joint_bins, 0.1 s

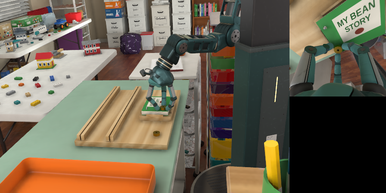R joints -111 11 90 -11 -61 -163, -58 409 842, 0 0 -100, 11 -99 0, 29, tips 0 -23 152, 19 11 152, -20 11 152. Torso joints 755. Base. Camera -1093 686 1340, 90 -18 -39, -23 -97 -8

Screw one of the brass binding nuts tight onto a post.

128 128 128 128 128 128 50 128 128 128 128 128 128 128 128 128 128 128 128 128
